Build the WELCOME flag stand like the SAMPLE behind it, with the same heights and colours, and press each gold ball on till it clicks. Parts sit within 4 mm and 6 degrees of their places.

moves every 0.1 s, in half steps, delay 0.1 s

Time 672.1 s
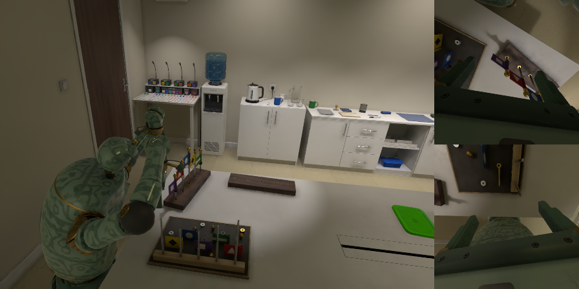C524 R445654468499600500511500401110e444621399 L427650547500600500490500599110e411629608

hold
R497496500 L497496500
R496486499e494488501 L496486499e490484500
R496474499e488474498 L496474499e483470499
R494462498500500497500e483462499 L493462499500500497500e478458498
R496456499e480456499 L496456499e476452498
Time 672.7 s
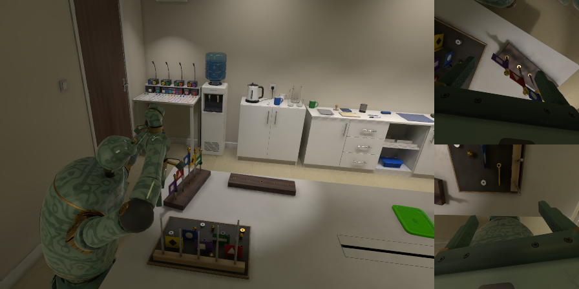C524 R444651468499600500511500401110e443618399 L426647547500600500490499599110e409626608

R497448500e477450502 L497448500e474444494
R499442502e475446502 L497442500e474440491
R497448500e476450501 L497448500e478446492
R498458499e483458499 L498460499e483454496
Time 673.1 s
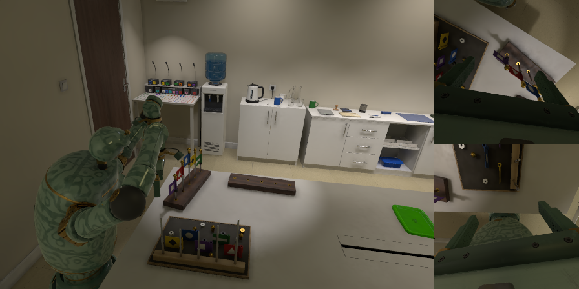C524 R444640468500600500511500401110e438608400 L425637547500600500490500599110e403614607

R501458498e483456499 L501458498e484452494
R500454500e480452499 L500454500e481450495
R497456500e482454500 L497456500e483452496
R498456499e482454500 L499454502e484452494
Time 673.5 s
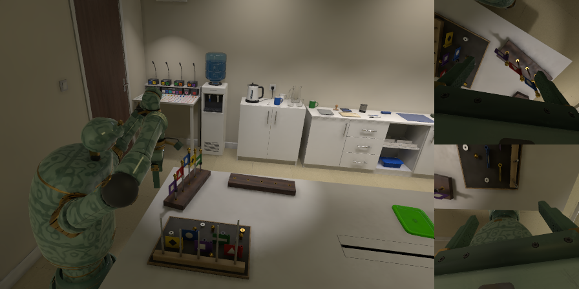C524 R444630467500600500511500401110e434598400 L425627547500600500490500599110e399604606

R501458498e482454500 L502456501e484452494
R500458500e483456502 L500458500e484454494
R500458500e485456503 L498458499e485454493
R500460500e486458501 L500462500e487456494
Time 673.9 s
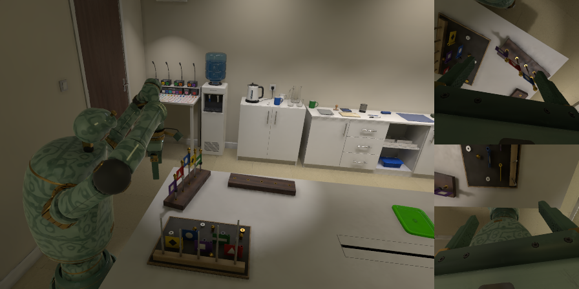C524 R444621467500600500511500401110e430588400 L426618547500600500490500599110e396594605

R500460500e486458501 L500460500e487454494
R500458500e486456501 L500458500e487454494
R500460500e486456501 L500458500e488454495
R500458500e486454501 L500458500e488452493
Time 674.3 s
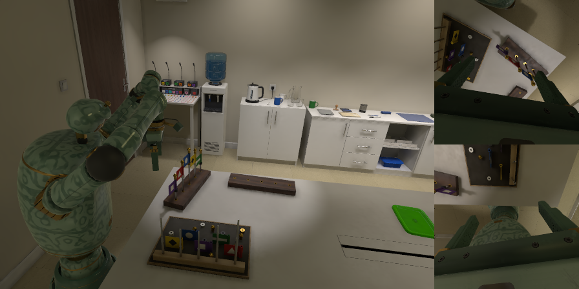C524 R444613468500600500511500401110e427579401 L426610547500600500490500599110e393584604

R501458498e487456503 L503460500e488452493
R501466498e489460501 L503466500e491458495
R503478500e494468501 L502476501500500500500e494468498
R502488501e497482500 L502488501e496482499
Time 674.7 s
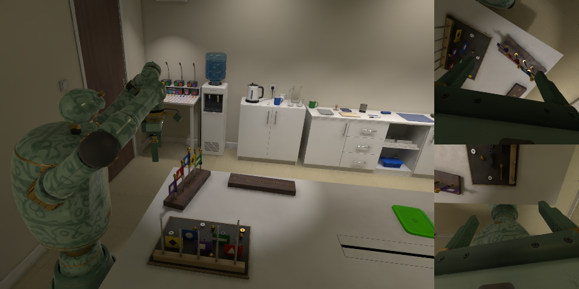C524 R444605467500600500511500401110e425570401 L426601547500600500490500599110e390575603

R500496500
R500500500499500502500
L498498499500500500500
hold
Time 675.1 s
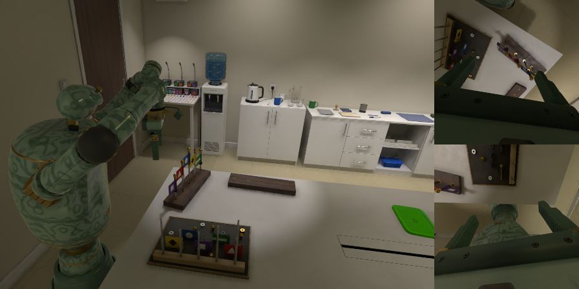C524 R445604468499600500511500401110e424568401 L427600547500600500490500599110e390572603

hold
R499492502503500500500
R501474506508500496500 L500498500
R498440512520500491500
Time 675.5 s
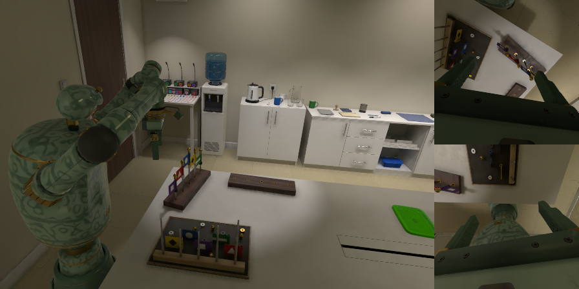C524 R445603468499600500511500401110e424568401 L426600547500600500490500599110e390572603

R494400516533500485500e484492482
R487362513544500482500e479490478
R475328505555498478500e473488473
R458302488564494475500e467486468
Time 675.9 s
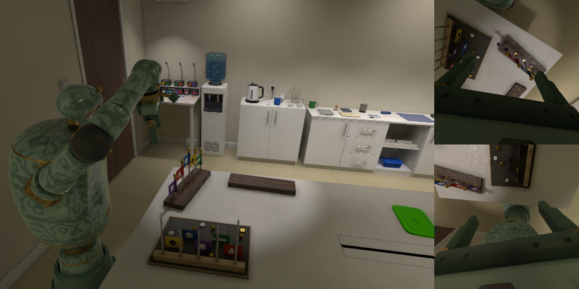C524 R444584471509597521512520403110e421566398 L427600547500600500490500599110e390572603

R437288464570490475500e464488462
R417290437572488476500e461490460
R401302416570484478500e461494463
R392324398567482478500e462496464
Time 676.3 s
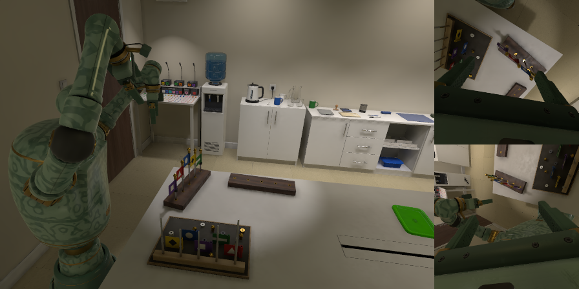C524 R432541464522573565525560424110e413563391 L427600547500600500490500599110e390572603

R393352391561480480500e465500466
R401386393551480485500e470500470
R417418409541482487500e478502477
R439446432529488490500e486504483
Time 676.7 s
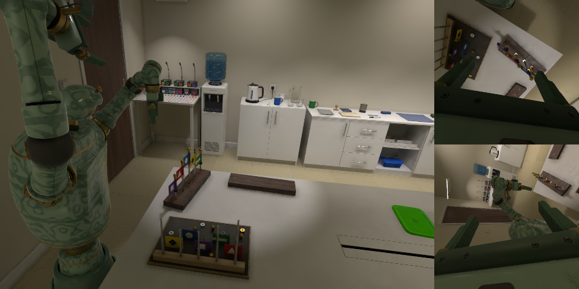C524 R410510442518536592543581460110e406562384 L426600547500600500490500599110e390572603

R468472463515492494500
R487488487
hold
hold
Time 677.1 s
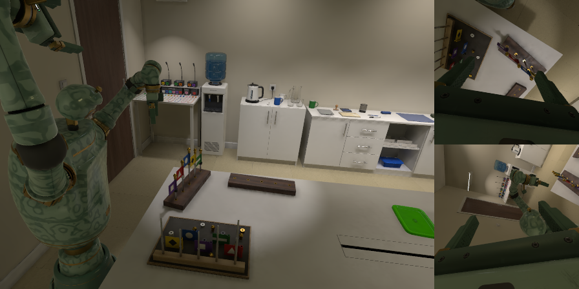C524 R402503432514522597549583474110e403562382 L426600547500600500490500599110e390572603

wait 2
L500500497
L502502494497502500500
L507506488494504501500e505502497
L510510482494506501500e507500495
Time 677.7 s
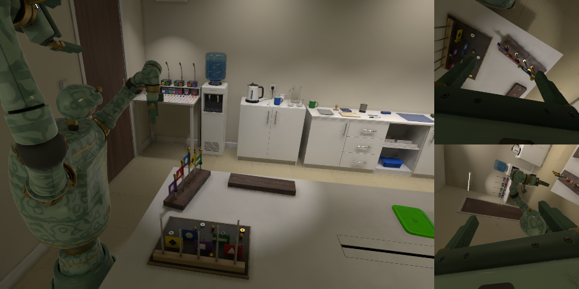C524 R402503432514522597549583474110e403562382 L427600546500600500490500600110e390573603

L513514475492506501500e509502495
L516518464486506501500e514504496
L518520456480508502500e518508494
L518522447477508502500e519508492
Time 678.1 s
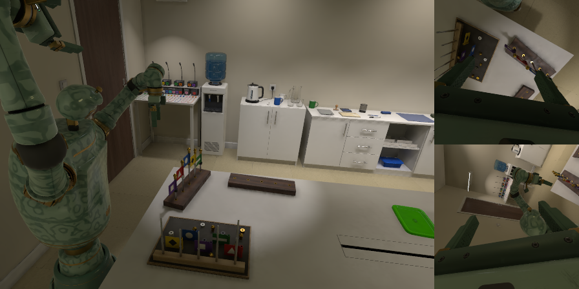C524 R402503432514522597549583474110e403562382 L430603541499600493494507600110e392573601

L518522437475506502500e522510492
L520522426468504505500e523510491
L517520416461502507500e525514492
L517516407457498508500e527516489
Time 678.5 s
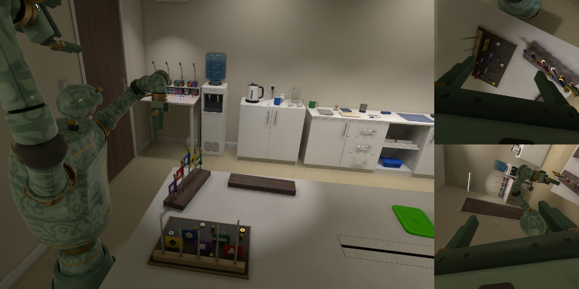C524 R402503432514522597549583474110e403562382 L434608528495597475499525597110e397575599

L517508400454492512500e529520490
L518502396449486515500e530522489
L522492394445480520500e529524490
L528484396444474524500e530526489
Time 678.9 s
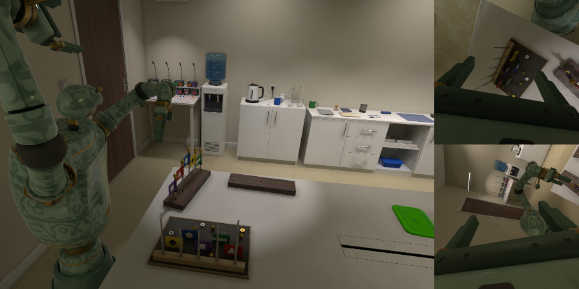C524 R402503432514522597549583474110e403562382 L437611507489583445490554583110e403578596

L537478401443468528500e531528487
L548474410444462534500e530528486
L560474420444456537500e530530486
L575478434449450541500e530534486
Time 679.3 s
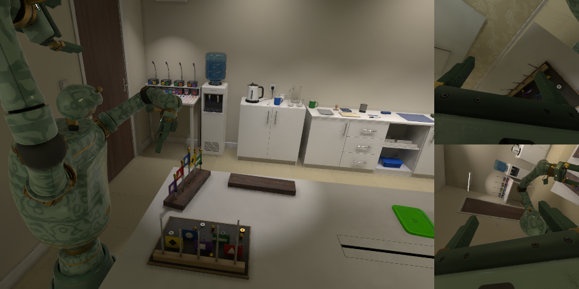C524 R402503432514522597549583474110e403562382 L445607486491552415461576551110e410583593

L586486449450444545500e527532486
L596500465453442547500e526536488
L604514484461440548500
L604532500465438549500
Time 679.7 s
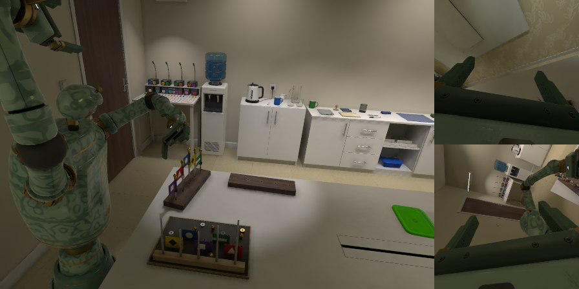C524 R402503432514522597549583474110e403562382 L462604474515521403426567503110e416590589

L601550513471436548500
L593568525476438548500e521536484
L584582536483438546500e520532482
L571592543487440544500e517534486
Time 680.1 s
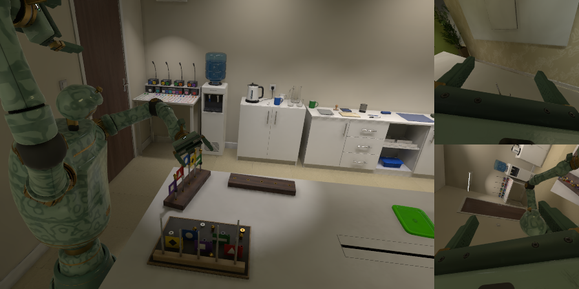C524 R402503432514522597549583474110e403562382 L484614476551513415417534456110e421597586

L554596547493444541500e516532484
L540598549498448537500
L528596551500452534500
L516590550503458531500
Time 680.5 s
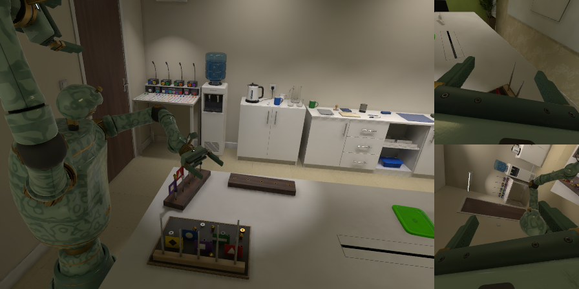C524 R402503432514522597549583474110e403562382 L496634485575528440436508424110e424604582

L507582545504462527500e509526489
L500572541505468522500e508526491
L495562535506474521500e506522492
L493548528507478516500e506512489
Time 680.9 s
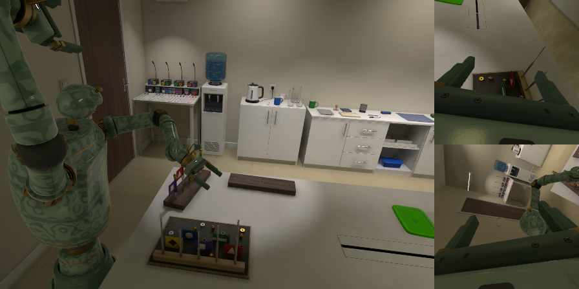C524 R402503432514522597549583474110e403562382 L498652495581545462458499409110e426609580

L492536522505484512500
L493522515505490507500
L495512509502494504500
hold
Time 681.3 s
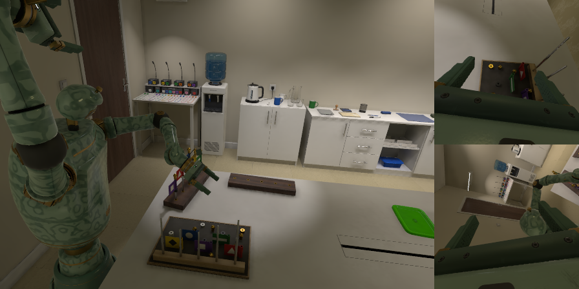C524 R402503432514522597549583474110e403562382 L497660500580554474470500405110e427611579

hold
L500498500
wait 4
B500501499
B500505494
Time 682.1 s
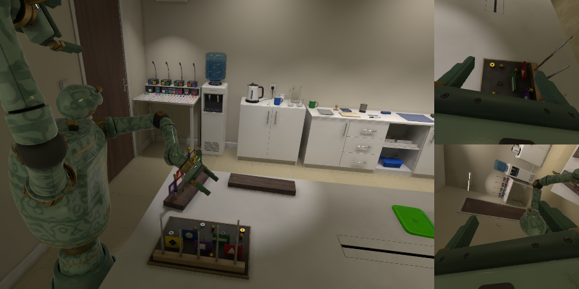C524 R402503432514522597549583474110e403562382 L497661500580555475471500404110e427611578

B500512485
B501520475
L497498503 B501528465
B501535455
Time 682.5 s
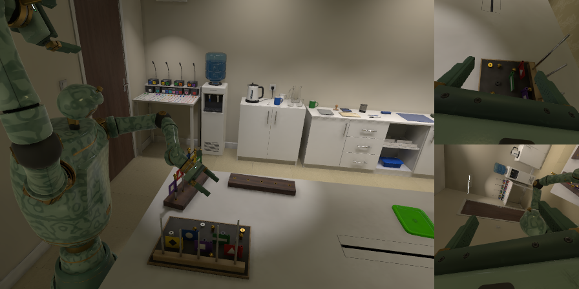C524 R399503434517522596548583472110e399562384 L497661498579555472467500406110e430611580

B502542446
B503548439
B504553433
B504557427
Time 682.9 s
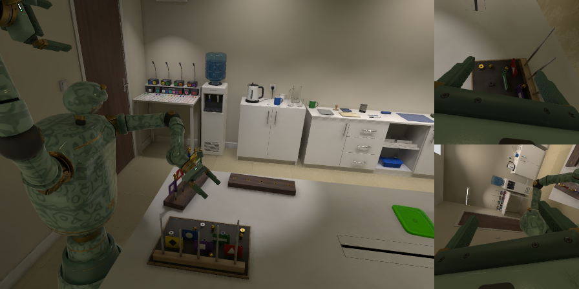C524 R390503444532522592543583465110e382562394 L496661492574555460453500412110e443611583

B504560423
B505563420
B505564418
B505565418
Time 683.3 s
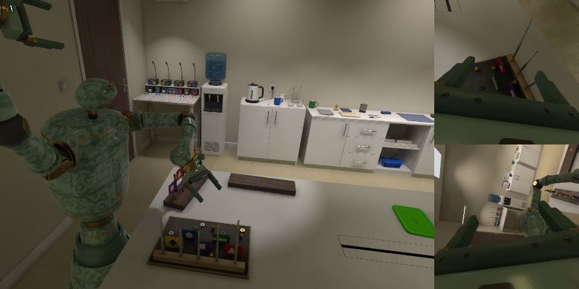C524 R380503460552522583534583456110e361562414 L494661483563555445434500425110e463611583

B505563420
B505561423
B504558426
B503554432
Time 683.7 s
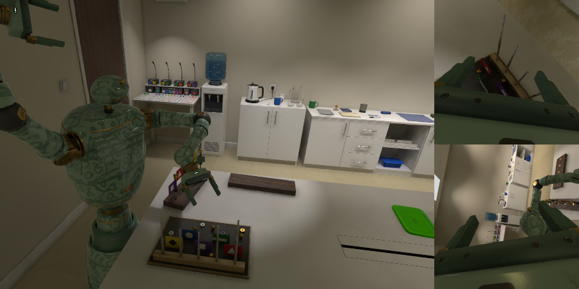C524 R373503480570522568523583449110e344562438 L490661475548554432418500442110e483611579

B503549438
B503543445
B502537453
B501529463
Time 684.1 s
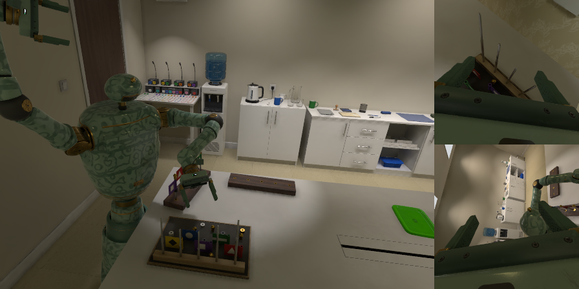C524 R372503496581522554513583446110e335562461 L485661469535554424409500458110e498611573

R496500499501500498500 B500521473
R496500499 B500513483
B500506492
hold
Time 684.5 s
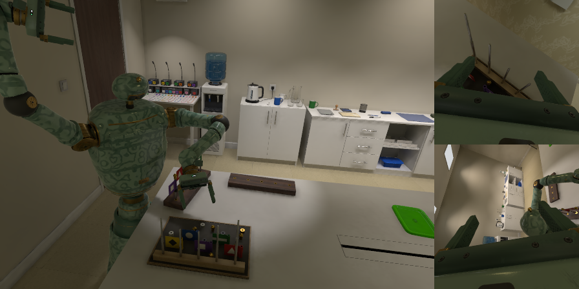C524 R372503503586522547509583445110e332563471 L483661467528554421406500466110e504611569

hold
hold
hold
hold
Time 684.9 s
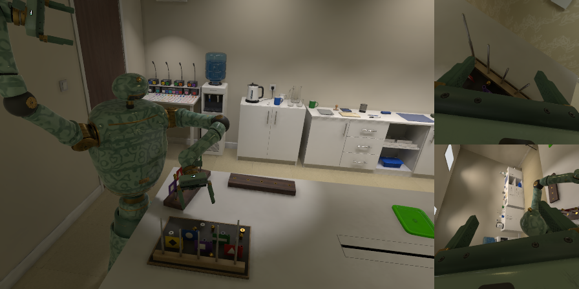C524 R372503502586521547509583446110e332563471 L483661466528555421406500467110e504611569

hold
hold
L491532505
L481566510498498499500
L474592512497496497500
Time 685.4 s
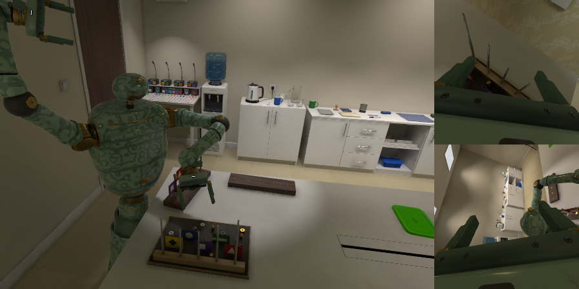C524 R372503503586521547509583445110e332563471 L482663467528554421406500467110e504612569

L473598514494492498500
L473600517490486497500
L476598514487484494460
L492592491488484493460
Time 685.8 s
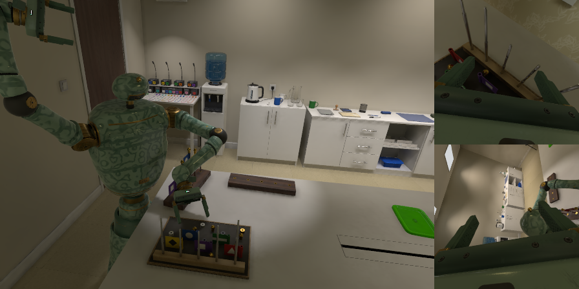C524 R372503503586521547509583446110e332563471 L477683470534551421408500461110e501630566

L508582468491488495460
L517560457494494498467
L520534460
L515514476500500500500
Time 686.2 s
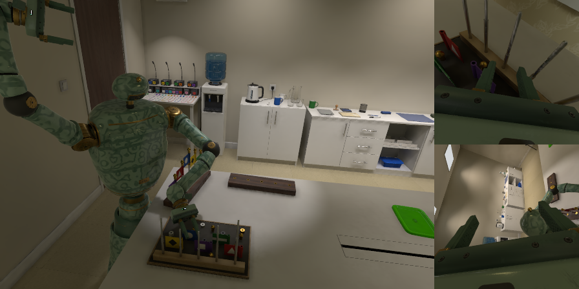C524 R372503502586521546509583446110e332563471 L477700464542544420412500453037e492644561

hold
L500498500
hold
L503500497
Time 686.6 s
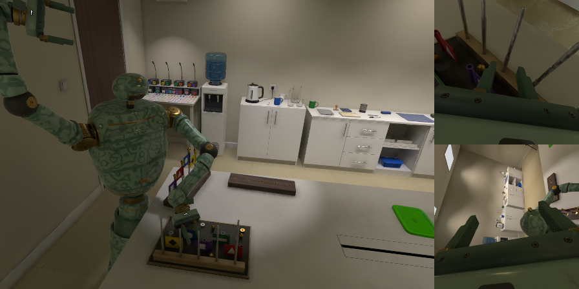C524 R372503503586521547509583445110e332563471 L479702461542544420412500453037e490645559

L507512485e489498485
L512526473
L515528466
L519526464502500501500
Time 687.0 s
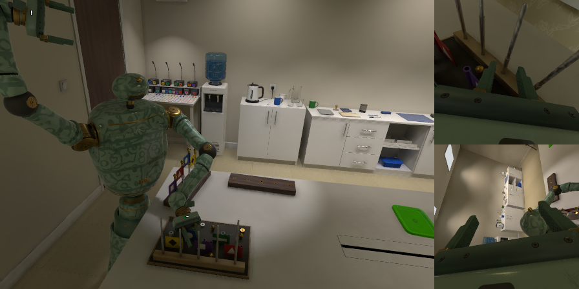C524 R372503503586521547509583445110e332563471 L480705458542544420412500453037e488645557

L518520468
L514516473
L508508484
hold
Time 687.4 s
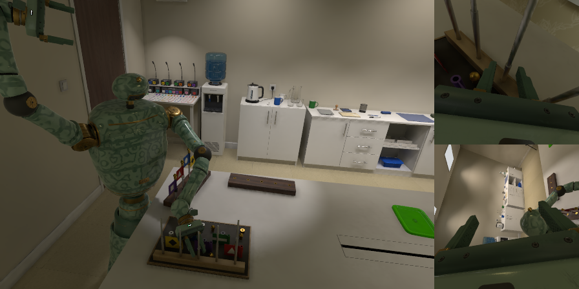C524 R372503503586521546509583445110e332563471 L484710451542544421412500453037e482647552

hold
L502498501500500500463
hold
hold
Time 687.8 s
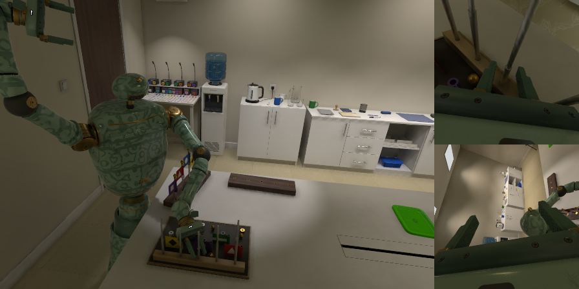C524 R372503503586521547509583445110e332563471 L484710450542544421412500453029e481647552

L499500502
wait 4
L499502502
hold
hold
L499492502
L499476502
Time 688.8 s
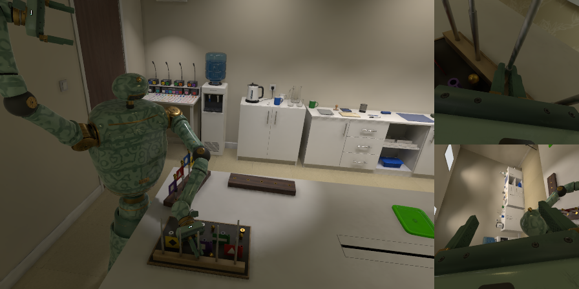C524 R372503503586521547509583445110e332563471 L484710450542544421412500453009e481647552

L500454500
L503440505
L525434523500492500500
L552438548500484500500e552460535
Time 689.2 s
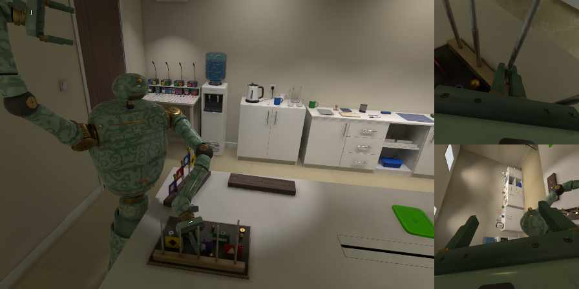C524 R372503503586521547509583446110e332563471 L485702451542544421412500453009e485643553

L571454568500478500500e554470547
L581468577498474499500e552482553
L588480582498472499500
L588486585500470500500
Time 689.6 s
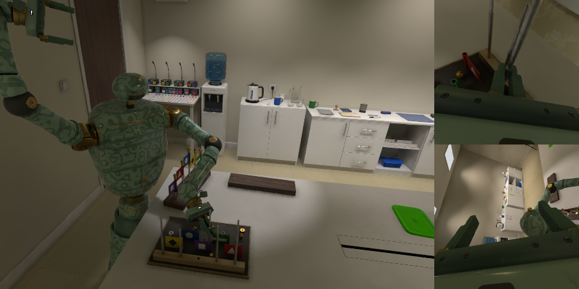C524 R372503503586521547509583446110e332563471 L498692463553544427419500441009e497636562

L588488585500470500500
L587490587500470500500
L587490587500472500500e528490557
L587490587501472498500e527486556
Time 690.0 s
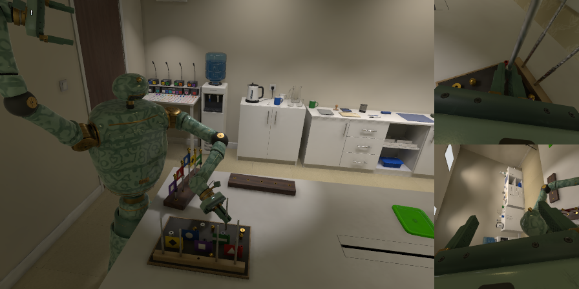C524 R372503503586521547509583446110e332563471 L516689481566544440433500426009e505636575

L587490587501472498500e522488555
L585492585500472500500e520492555
L585488585500472500500
L584490587500472500500
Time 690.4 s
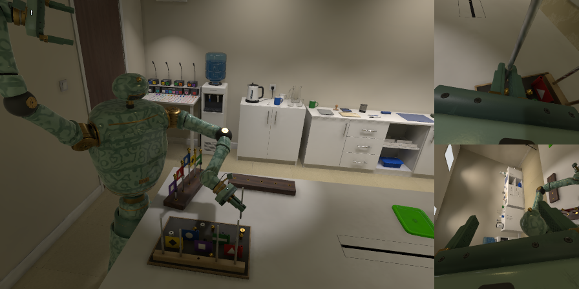C524 R372503503586521547509583446110e332563471 L535687499577544454449500414009e510633587

L584488587500472500500
L582490586500472500500
L579492586500472500500e508486543
L580494589501474498500e507486542
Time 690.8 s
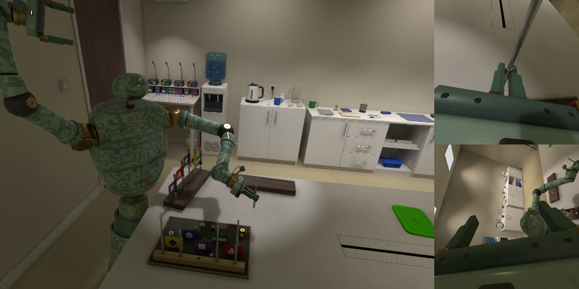C524 R372503503586521547509583446110e332563471 L552685517585545471467500406009e513631599

L580498589501478498500e504488545
L577502589500482500500e502492545
L574508589500484500500e500494547
L571512590500488500500e500496544
